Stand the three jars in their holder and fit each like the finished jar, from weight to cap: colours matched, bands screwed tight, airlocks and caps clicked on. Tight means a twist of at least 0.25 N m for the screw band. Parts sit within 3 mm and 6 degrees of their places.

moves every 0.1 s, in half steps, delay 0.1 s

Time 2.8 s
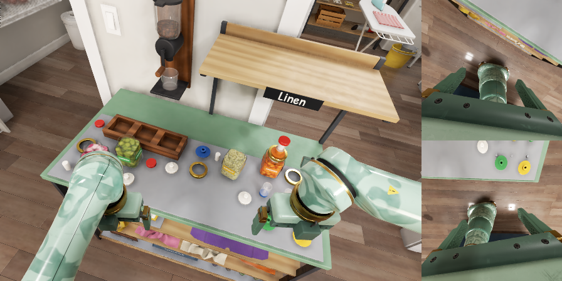C548 R546619295500600499600500499110e602545253 L458640304500600501600500499110e438603237

hold
L503496501
L513488510503502497500
L530472524506506495500e494488525
R499498498 L548452538509510491500e488478542
L564434546512514488500e490468555
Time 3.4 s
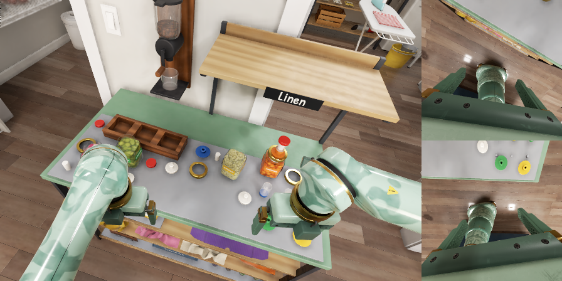C548 R546619295500600499600500499110e602545253 L463636308503600504600497496110e438601239

L576420547511516486500e487458565
L581410543510518489500e485444575
L580402537509518490500e485432579
L571400527505518491500e480420579
L558404516501514497500e480410577
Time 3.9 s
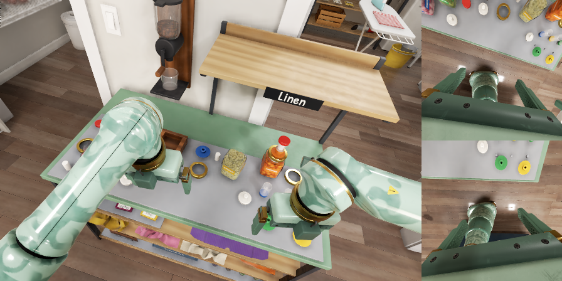C548 R546619295500600499600500499110e602545253 L483613319514598512597489479110e435588257

L539410509498508501500e477400572
L520416506495502504500e475394562
L502420505493496508500e477388552
L486426504491490509500e478390543
L476430504491484509500e474394531
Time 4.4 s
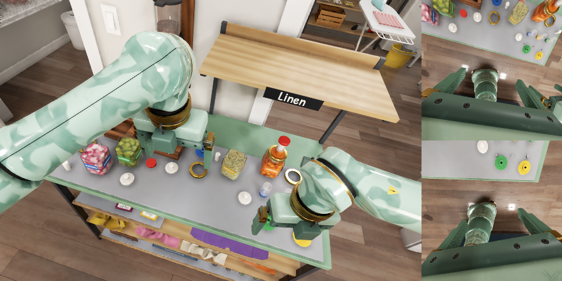C548 R546619295500600499600500499110e602545253 L490591321509599508597493476110e430561275

L469434505491480509500e481404522
L468438506492478506500e482416513
L472446506494480505500e487430506
L476456504495482504500e487442501
L484470503497488503500e496460502
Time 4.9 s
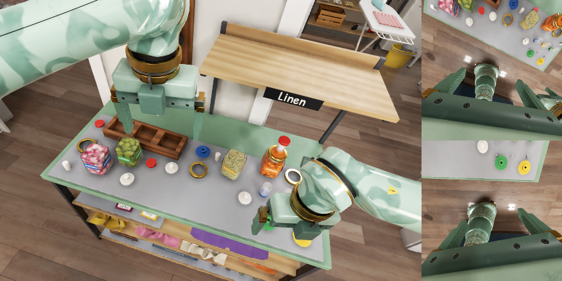C548 R545619295500600499600500499110e602545253 L483575323501600502600499494110e424537280

L490484502498494501500e496478500
Le497494499
hold
hold
hold
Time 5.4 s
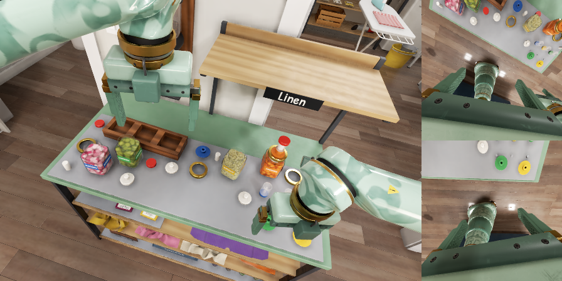C548 R545619295500600499600500499110e602544253 L481572323500600501600500498110e423532280

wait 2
R495498498500500504500
R488498497499498507500
R482498495496498511500e501498502
R477496493496500515500e501494502
R473494493497500519500e506494495
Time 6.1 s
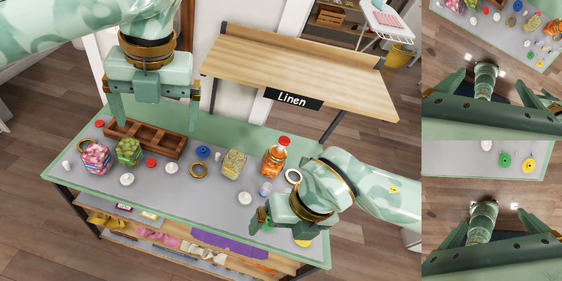C548 R543619295495600498600505500110e602544253 L481573323500600501600500498110e423532280

R466490493496500521500e506492495
R462488493496500526500e502492499
R456484495496502530500e506490495
R453480499495506533500e506488495
R451474502497508537500e506486495
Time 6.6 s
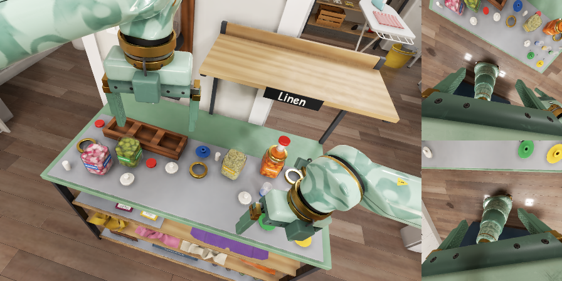C548 R534616293473596495596527499110e603542252 L481573323500600501600500498110e423532280

R449466508497512538500e506486495
R447458513499516542500e507492492
R449450523502520543500e507490492
R454444534502526543500e507488492
R461440546503532545500e507488492
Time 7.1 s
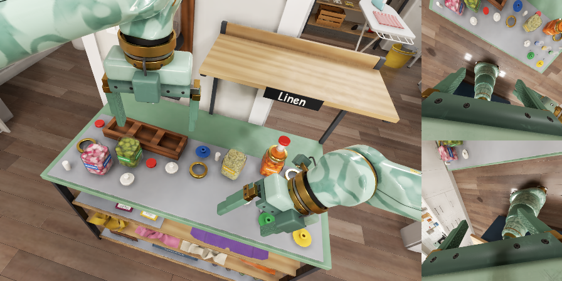C548 R520607297441580499580559487110e604539251 L481572323500600501600500498110e423532280

R472434559504538544500e507486492
R487434569505544541500e510486489
R505434581506550539500e509486490
R525438590505556535500e509488490
R546446593503562531500e510484489
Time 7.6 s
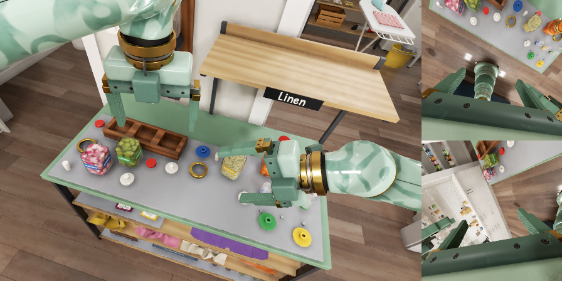C548 R515590314420553528543584466110e606535249 L481573323500600501600500498110e423532280

R564454594501566526500
R578458592497568523500 L499498498
R584456585495568522500e504482494
R581456573492568521500e501484497
R575458561487564521500e499480498
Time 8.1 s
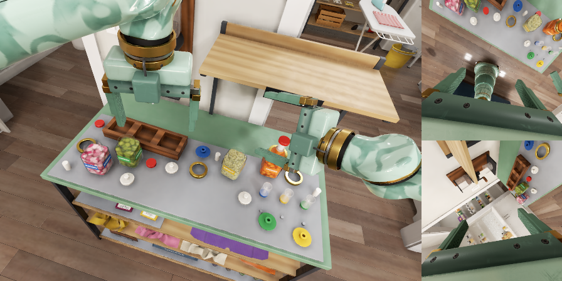C548 R532577338440536571496588453110e608530247 L481572323500600501600500498110e423532280

R571462545483560521500e496478502
R567470532480558520500e494478505
R562480516475554518500e494478505
R557490501472550515500e494482505
R549498487468546512500e495478502
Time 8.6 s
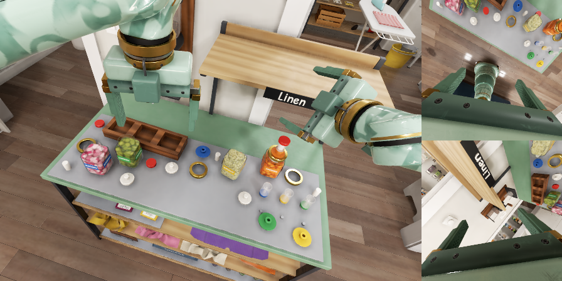C548 R551569350478543588454575452110e607525247 L481572323500600501600500498110e423532280

R540504476465542509500e495480502
R533508466462536508500
R531510456459532507500
R534512450459530505500e497484499
R544512445459528505500e504496494
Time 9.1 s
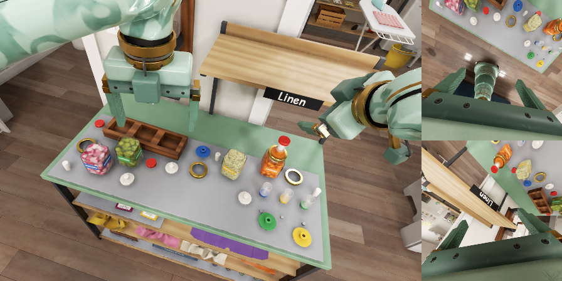C548 R562571343503569572430553452110e606519247 L481573323500600501600500498110e423532280

R554514441458528504500e509502490
R561512440458524504500e510502487
R563510439459520505500e512504484
R558506439461516506500e511506486
R550504440463512506500e512506484
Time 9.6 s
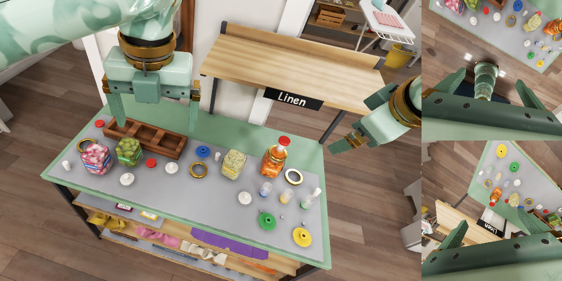C548 R577574327513591540417532453110e608519243 L481573323500600501600500498110e423532280

R542500442467508508500e511510486
R535498447469504509500e510508487
R528496455474502510500e508504488
R522494462480500509500e507504490
R516492467484500507500e507506490
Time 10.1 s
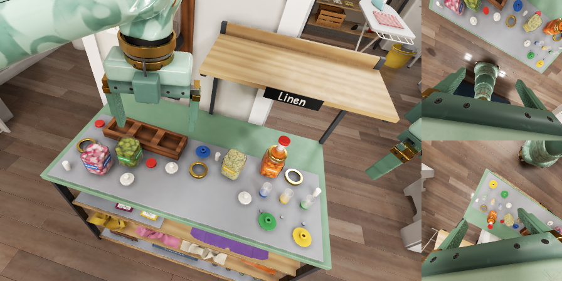C548 R587574313507599511413511452110e612521239 L481573323500600501600500498110e423532280

R514494472485498507500
R511494480490498507500
R507496486494500505500
R503498492496500502500
hold
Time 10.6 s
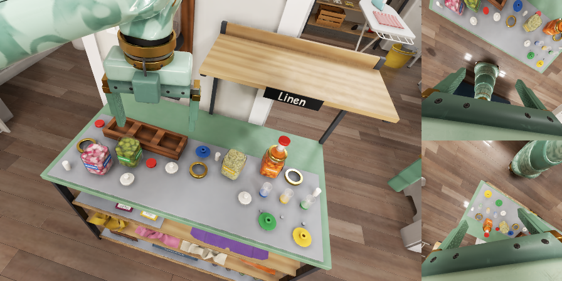C548 R591573306500600500413500451110e613522237 L481573323500600501600500498110e423532280

hold
hold
hold
R499500498 L500502500
R499506498e501518502 L500506500e500496500
R500516500e502532504 L499514498e496500502
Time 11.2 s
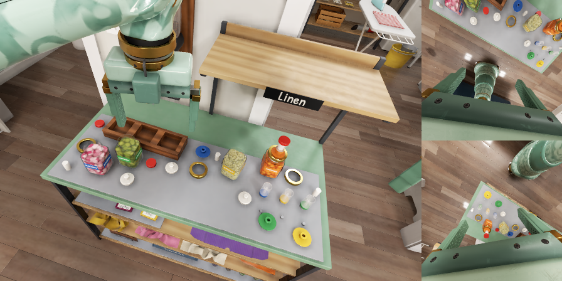C548 R591573306500600500413500451110e613522237 L481573323500600501600500498110e423532280

R502524499e502540504 L499522498e496510502
R500530500e501542502 L500530500e498520501
R499538498e501550502 L500538500e499530503
R499544498e502556504 L500542500e497536503
R499550498e502560504 L500548500e497540503
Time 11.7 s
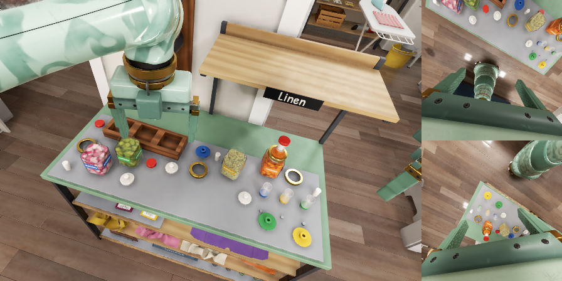C548 R591581306500600500413500451110e613533237 L481581323500600501600500498110e422536280

R500556500e502562504 L500556500e495544504
R500556500e502558504 L499556498e494542507
R499552498e502554504 L499550498e496542506
R499544498e502552504 L500544500e498540505
R499542498e502550504 L499542498e496538506
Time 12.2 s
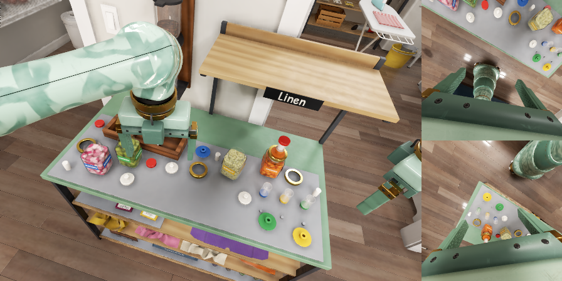C548 R591596306500600500413500451110e614549238 L481596323500600501600500498110e421548282

R500542500498500501500e502548504 L499542498e496540506
R500540500e502546504 L500540500e496538506
R500542500e503548503 L500540500e499538507
R499544498e503552501 L500544500e497542508
R499546498e503552503 L500546500e497542508
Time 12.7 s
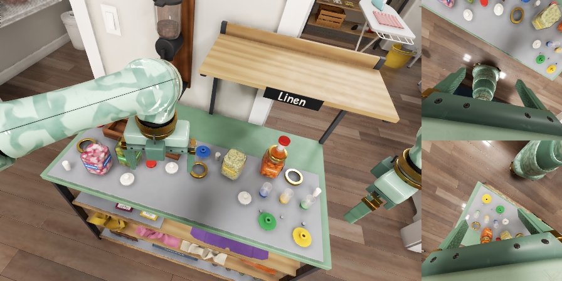C548 R591608306500600499413499451110e615562239 L481608323500600501600500498110e420559283

R499542498e503548503 L500542500e497538508
R500542500e503548503 L499542498e494538507
R500536500e503544503 L499538498e494534507
R499538498e503544503 L500538500e495534509
R499544498e503548503 L500542500e495538509
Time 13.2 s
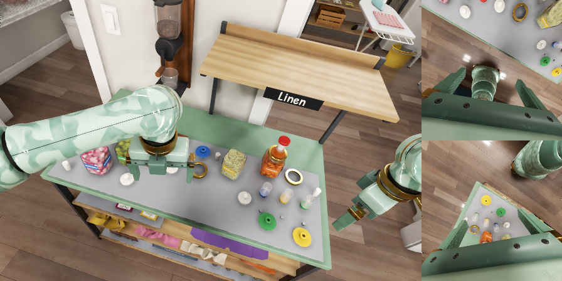C548 R591619306500600499413499451110e616576239 L481619323500600501600500498110e419569285

R500546500e503548503 L499544498e495540509
R500536500e503540503 L499536498e495532509
R499536498e503542503 L499536498e495532509
R499536498e503544503 L500536500e495534509
R500538500e503542503 L500538500e495532509
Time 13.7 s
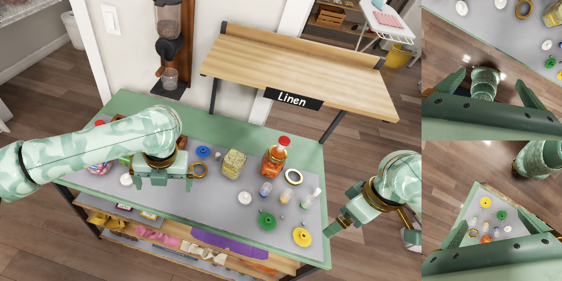C548 R591631306500600499413499451110e617588240 L481631323500600501600500498110e417579287

R500538500e503540503 L501538497e495532509
R499534498e503540503 L499534498e495530509
R499532498e503538503 L500532500e495530509
R499536498e503540503 L500534500e496530511
R500538500e503544503 L500538500e494532511
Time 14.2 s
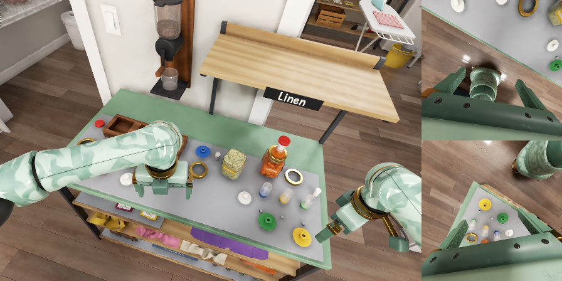C548 R591640306500600499413499451110e618599240 L481640323500600501600500498110e416587290

R500538500e504546505 L499540498e494532511
R499538498e504548505 L499538498e494530511
R499534498e504546505 L501532497e494528511
R499526498e504540505 L501526497e496524511
R501518497e503530503 L499518498e495514504
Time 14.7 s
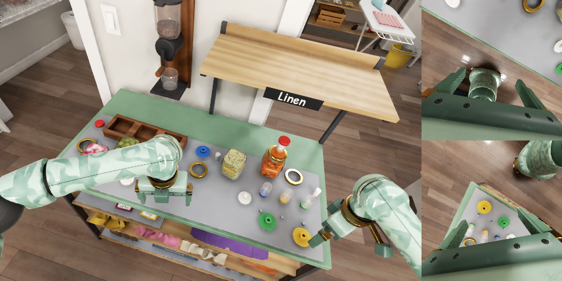C548 R591651306500600499413499451110e619611241 L481651323500600501600500498110e414596293

R501510497e500518500 L499510498e496500502
R498504496502500499500e500508500
hold
L500500500
hold
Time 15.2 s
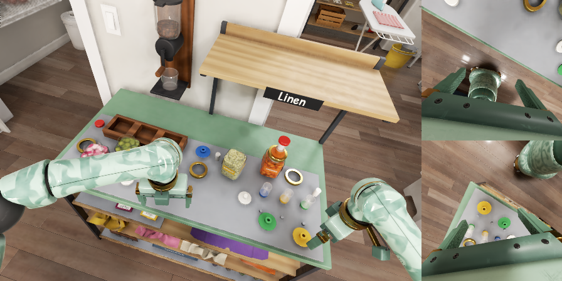C548 R591652306500600500413500451110e619616241 L481652323500600501600500498110e414597294

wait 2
B501501500
B503503499
B504506497
B506509496
R499498498 B508511496
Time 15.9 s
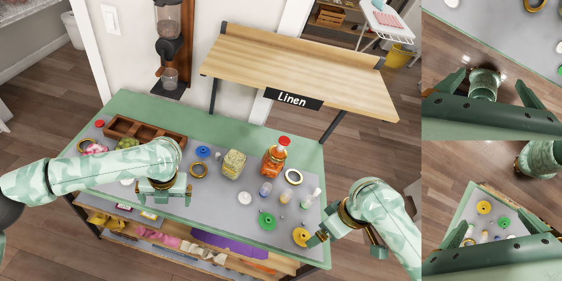C548 R590653307500600500413500451110e618616242 L480652324500600500600500498110e413597295

B510513495
B512515494
B514517493
B515519492
B517521492
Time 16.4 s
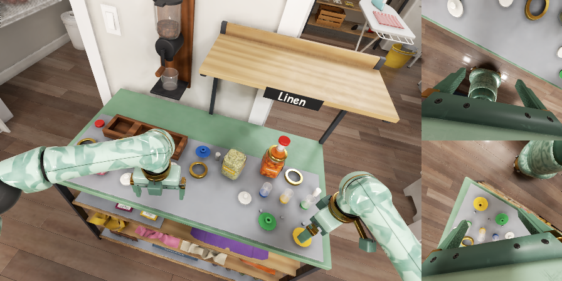C548 R585653310500600500412500453110e612616245 L475652330500600501600500496110e408597302

B518523491
B519525490
B521526490
B522528489
B523529488
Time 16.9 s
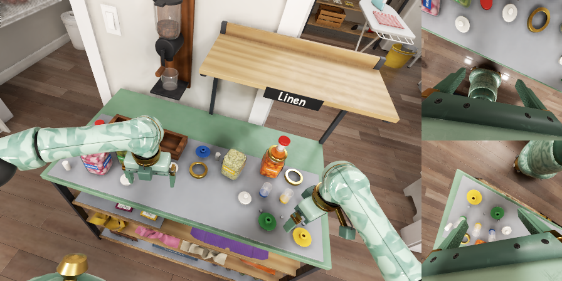C548 R576652317500600500410500456110e601616251 L468652340500600501600500492110e399597315

B524530488
B524531488
B525532487
B526532487
B526533487
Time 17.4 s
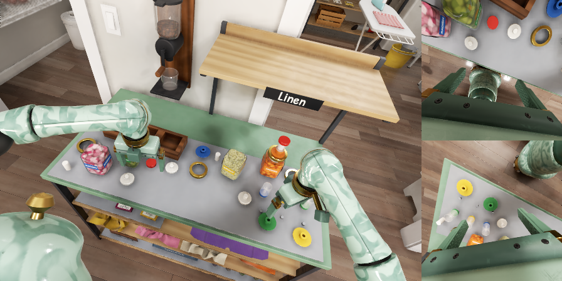C548 R566652326500600500408500460110e587616259 L458652355500600501599500488110e389597333

B526533487
B526533487
B526533487
B526533487
B525532487
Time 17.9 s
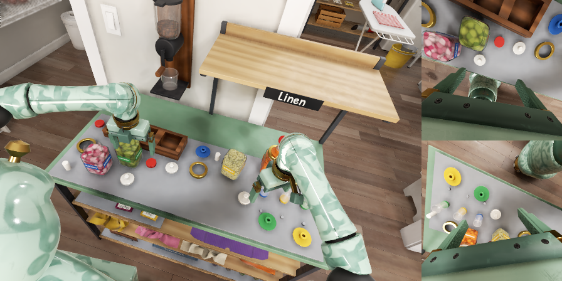C548 R555653337500600500406500465110e573616268 L449653370500600501598500483110e378597352

B524531488
B524530488
B524529488
B522529489
B521527489
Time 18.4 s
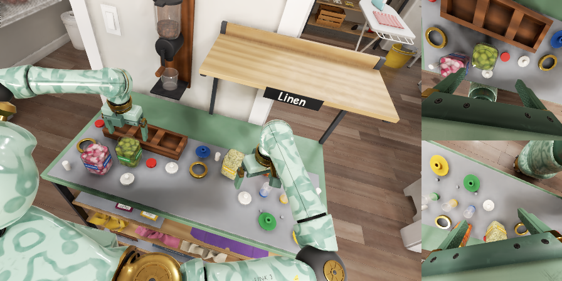C548 R545652347500600500405500469110e560616278 L440653386500600501598500478110e369597370

B520525490
B519524491
B517522491
B516520492
B514518493
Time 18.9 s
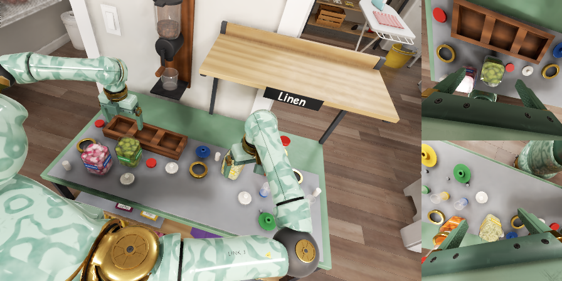C548 R537653356500600500404500473110e549616286 L434653398500600500597500474110e362597385

B513516493
B511514494
B509512495
B507510497
B505507498
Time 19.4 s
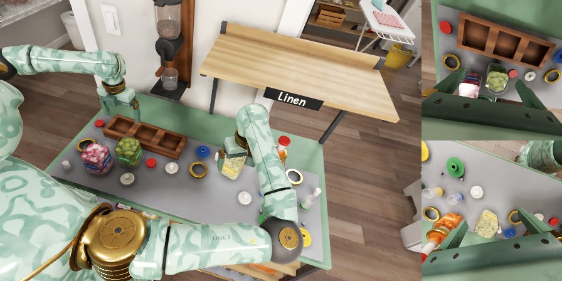C548 R533653361500600500403500475110e543616291 L431653406500600500596500472110e359597395

B504504498
hold
hold
hold
hold
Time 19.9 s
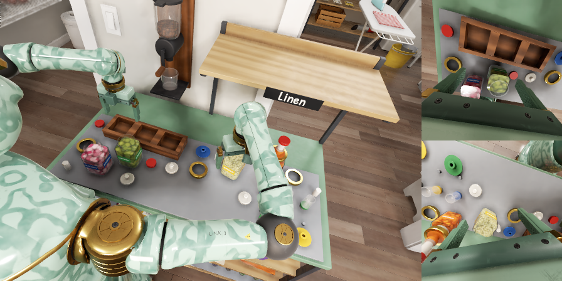C548 R532653362500600500403500475110e542616293 L430653408500600500596500472110e358597397

hold
hold
hold
R499502503497532499500 L497506488500528500500
R501506506496562500500 L494514476500558500500
R501506508496572500500 L492516473500570500500
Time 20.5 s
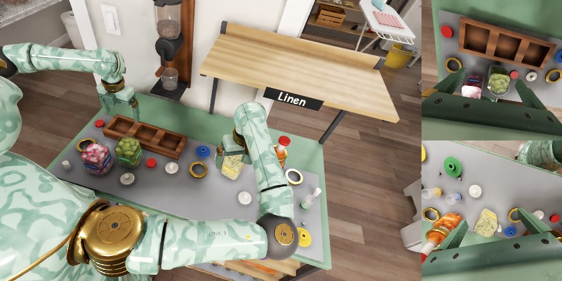C548 R532653363500600499401500484110e542616293 L430653407500600501593500464110e358598398

R501504506496574500500 L492516473500570500500
R499504507496574502500 L492516473500568500500
R497506508496574502500 L492514473500568500500
R500506509496574502500 L492514473501568502500
R500504509497574503500 L494516472501568502500e499538503
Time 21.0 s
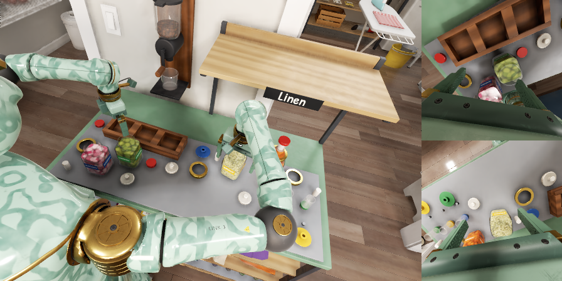C548 R532655365497600495414500551110e541615296 L428657400501600500552500414110e355606399

R500506509497574503500 L495518474500568500500
R498506510497574503500 L493520475500568500500
R498504510500572504500 L493524479501568502500
R500504509500572504500 L494522483501564502494
R500506511500574504500 L497514488498540501500
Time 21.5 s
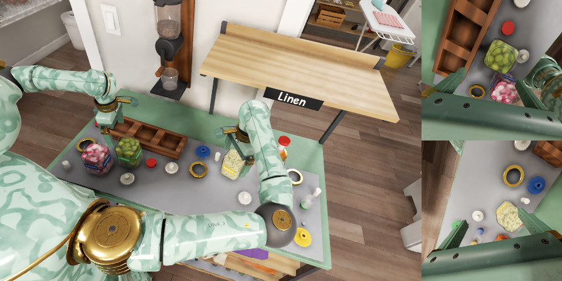C548 R532656368491600497468500595110e541614298 L426663394500600500489501401110e354616400

R499506512501574506500
R500506511501574506500
R500504511502574505500
R500504511502572504500
R500506511502572504500
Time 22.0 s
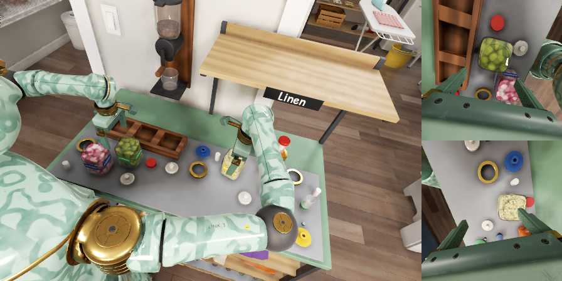C548 R532658371486599505537500593110e542614296 L426664392500600500472500404104e354619400

R501506513504574505500
R503506512506574504500
R504506509506574504500
R502506510503572503500e501494488
R502506510505572502500e500492496
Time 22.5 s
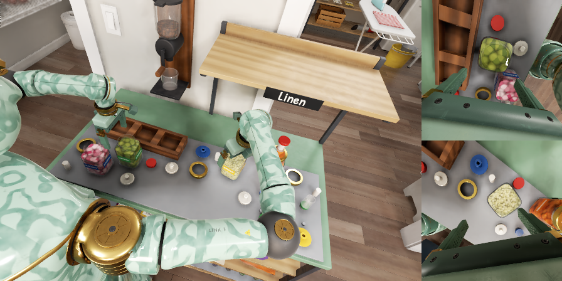C548 R533660374491598517588500548110e542614292 L426664392500600500472500404104e354619400

R504506509505574502500
R505506506505574502500
R505508506506574499494
R505508506505574498500 L500500500
R503508503504568498500
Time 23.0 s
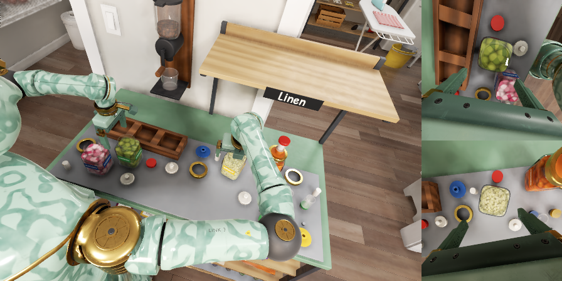C548 R534662377505597523598500480104e542613292 L426664392500600500472500404104e354619400

R501504502504542498500
R500500500
R499500498500502500500
hold
R499498498
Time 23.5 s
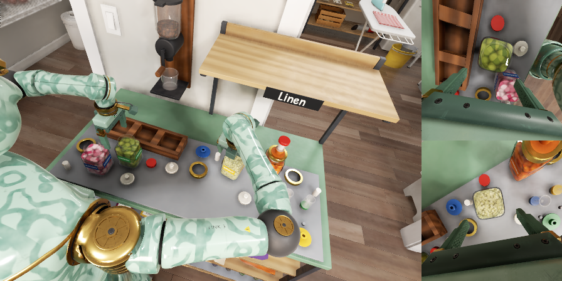C548 R534664377514597522586500449104e542613294 L426664392500600500472500404104e354619400

hold
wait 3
R502518510501504502500 L512518497
R506540524501506502500 L524538494502502499500e524536496
R511560530500504500500 L531558491e531552491
R516566530 L533566492e532554488
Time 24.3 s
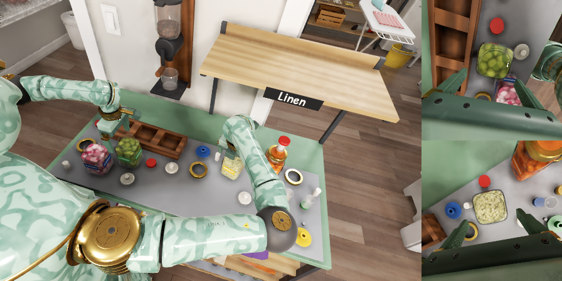C548 R535670381513597522585501447104e542615296 L429670391500600500471500404104e357622399

R516558526 L528560490500500500500e529546487
R513544518 L521546493
R507524510 L512524497
hold
hold
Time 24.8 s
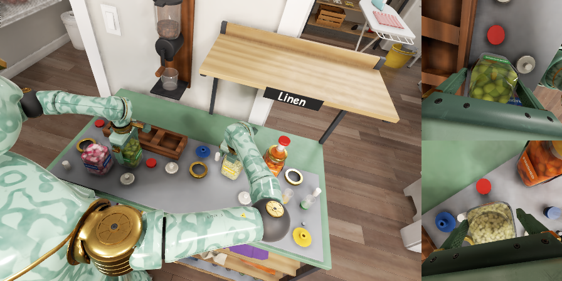C548 R539682386513597522585500447104e541619302 L435682390500600500471500404104e363633396

hold
hold
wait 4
L499500498500500500460
L499500498500500500460
R497496499 L499500498500500500460
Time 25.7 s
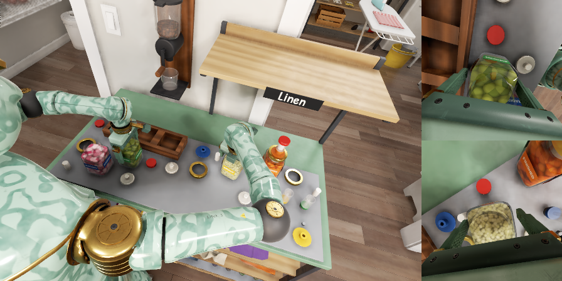C548 R538682386513597522585500447104e541619302 L435682390500600500471500404086e363633396

L499498498500500500460
R500498500 L499498498500500500490
L499498498500500500490
L499490498500500500490
L499476498
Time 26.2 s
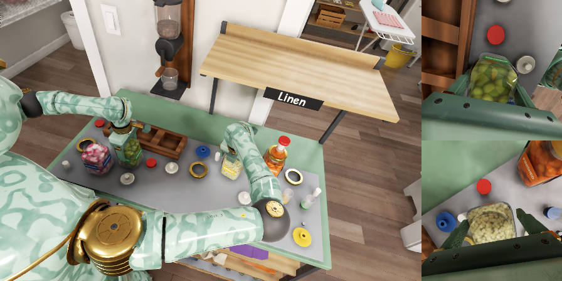C548 R538681386513597522585500447104e541618302 L435682390500600500471500404080e363633396

L502446505
L507414515
L514404536502502499500
L522422565
R499500498 L528458588502502499500e536488493
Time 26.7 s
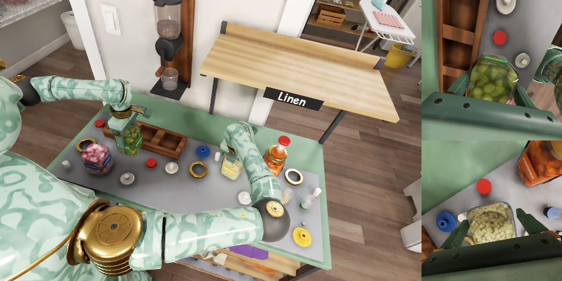C548 R538681386514597522585500447104e541618302 L437666395500600500470500404080e364622398

L530492596e544514487
L526514587502502499500e545520484
L520526570502502499500e541518484
L511522545e529512487
L505508520e513506494
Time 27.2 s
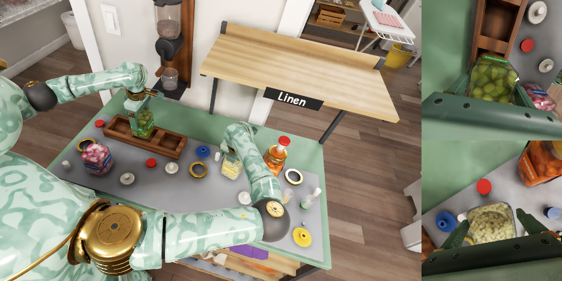C548 R538682386514597522585500447104e541619302 L445668418500600500469500405080e376623394

Le502500499
hold
hold
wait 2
L498494496
hold
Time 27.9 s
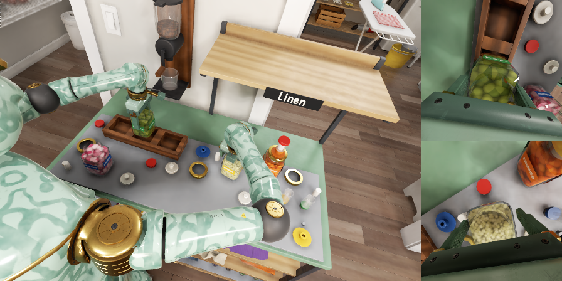C548 R538681386513597522585500447104e541619302 L445669419500600500469500405080e378624394

hold
hold
L501496497500502500500
L505502496500506500500
L503510497
L502518499
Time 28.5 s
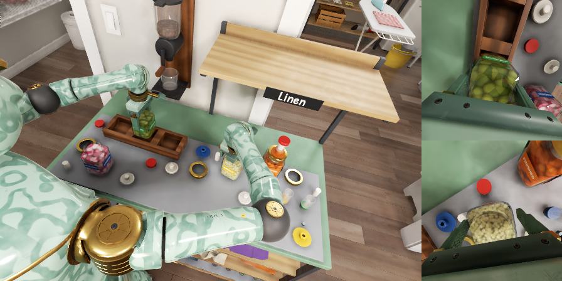C548 R538681386513597522585500447104e541619302 L446670419500600500466500406080e378625393

L500528500
L499532498
L498526496
L497516499
hold
